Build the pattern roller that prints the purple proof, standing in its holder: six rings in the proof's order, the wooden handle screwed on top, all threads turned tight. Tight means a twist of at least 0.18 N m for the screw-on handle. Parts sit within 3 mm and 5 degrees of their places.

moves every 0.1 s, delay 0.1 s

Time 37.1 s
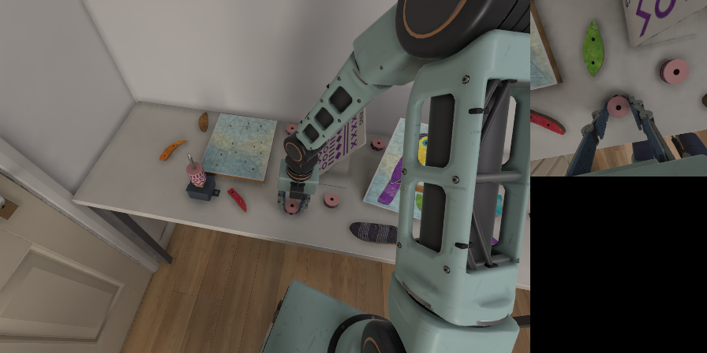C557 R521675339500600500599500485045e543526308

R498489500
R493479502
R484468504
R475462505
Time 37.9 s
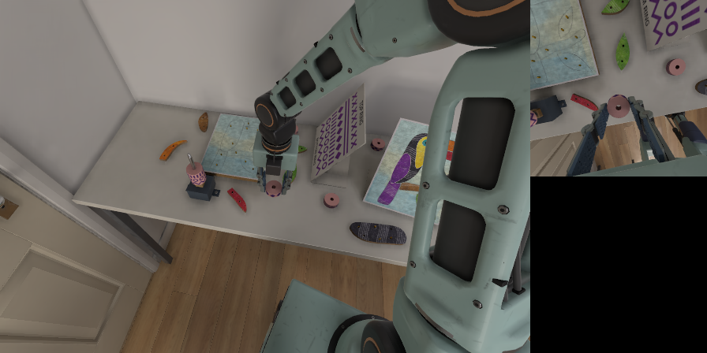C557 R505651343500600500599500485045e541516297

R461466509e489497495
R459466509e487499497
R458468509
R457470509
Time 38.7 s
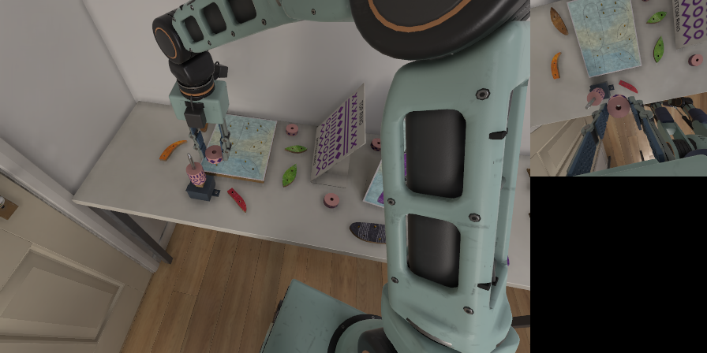C557 R467624351500600500599500485045e528517297

R460498510
R471507508
R485512504
R495510501
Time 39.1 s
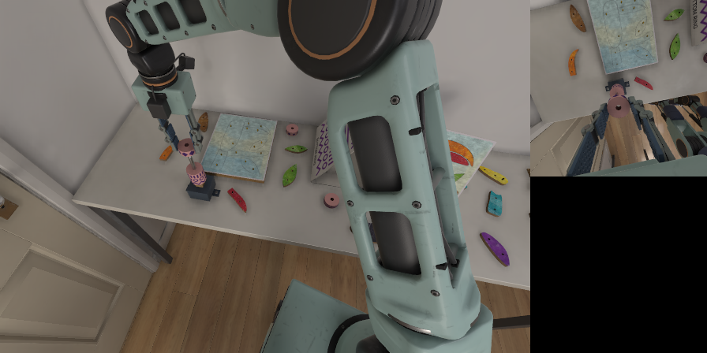C557 R452624354501600500599499485045e518524302

R499505500
hold
hold
hold
R500504500
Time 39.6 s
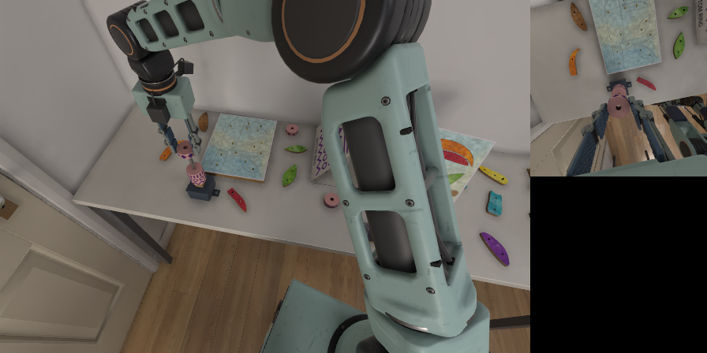C557 R452626354500600500599500485045e516526303

R501508500
R501511500
R500512500
R500515500
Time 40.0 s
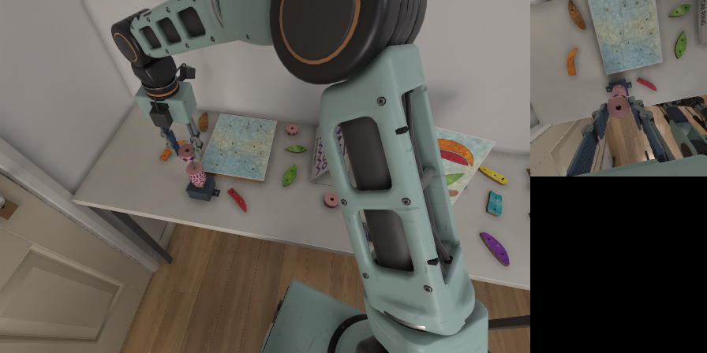C557 R452630354500600500599500485045e516526303

R500519500
R500525500
R500527500e498512510
R500522500
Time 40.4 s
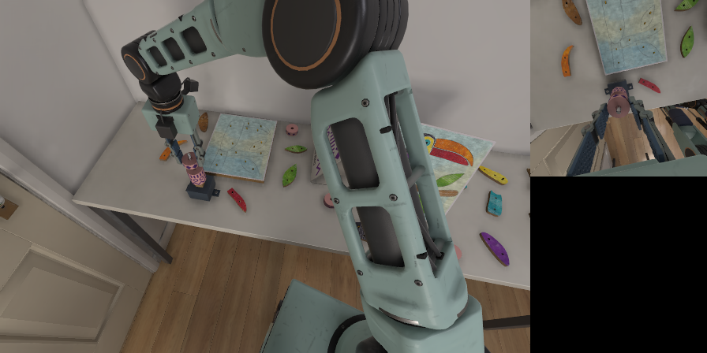C557 R452639354500600500599500485045e514529306

R500514501
R500506500
hold
hold
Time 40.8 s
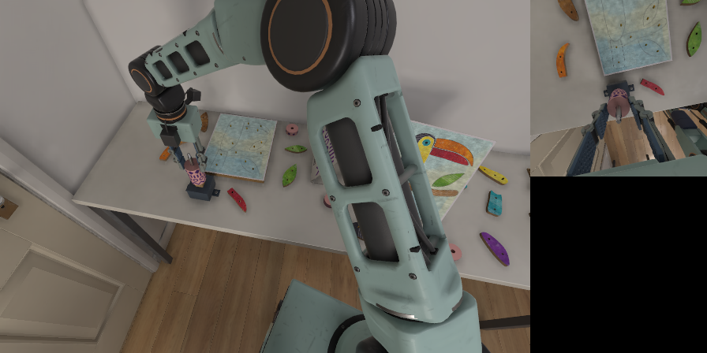C557 R452644355500600500599500485045e514532308

R500501500500500500514
hold
R500500500
hold
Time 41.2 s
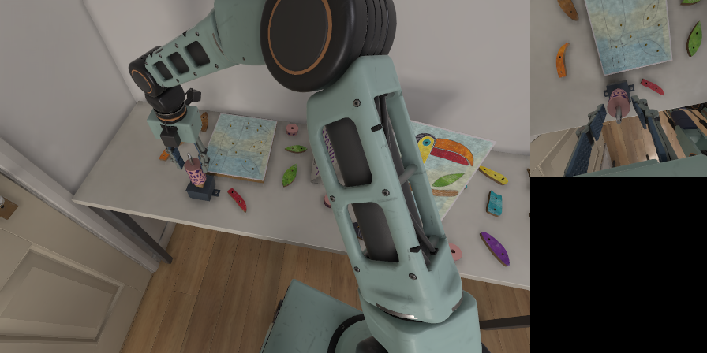C557 R452644354500600500599500485059e514532308

hold
hold
R500493500500500500511
R500484500
R501472500
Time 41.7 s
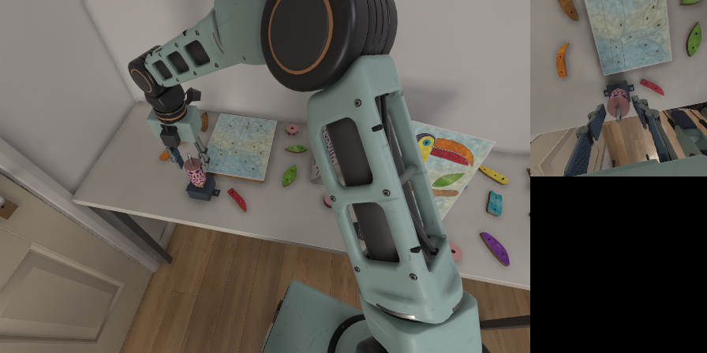C557 R452643354500600500599500485060e514532308

R504462500501501500500
R511457499
R520458497501501499500
R532470496
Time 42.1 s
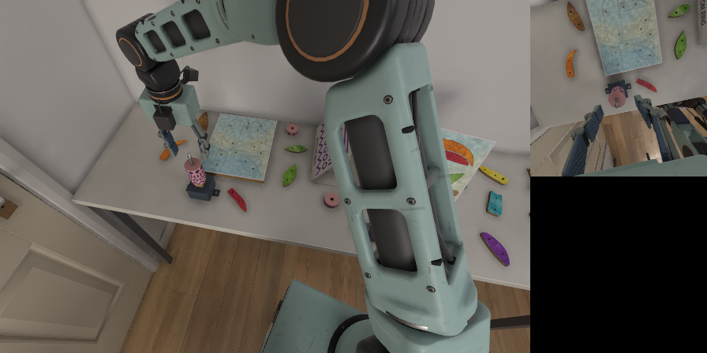C557 R453630354500600502599501485070e518525302

R542484496501501499500
R548497496
R549507495500501500500
R549514495500501500500
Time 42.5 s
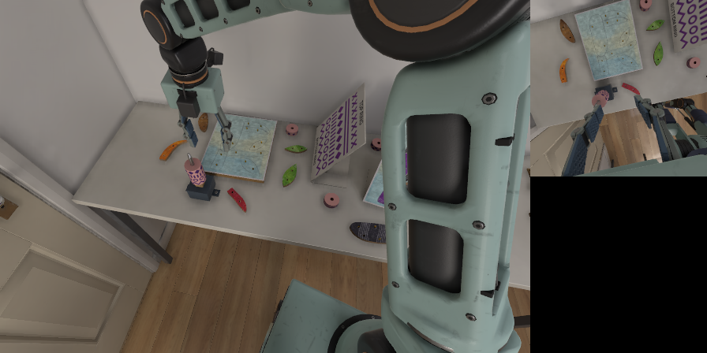C557 R468619353500600503599500483070e528515294

R548517495501501499500
R547520495501501499500
R546522495501501499500
R546524496501501499500e517497497
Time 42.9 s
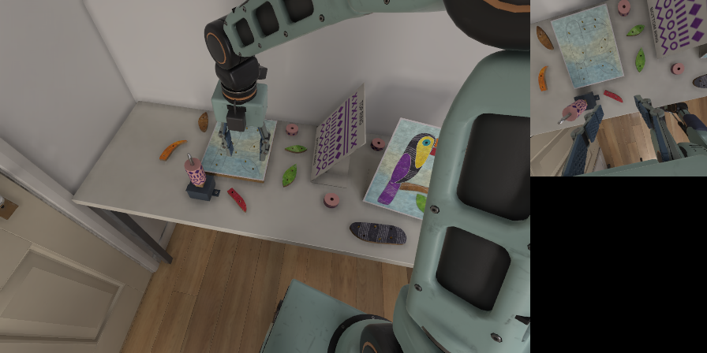C557 R489625350500600505598500482070e537510288

R545524496501501499500
R543525496
R543526495501501499500
R543527496
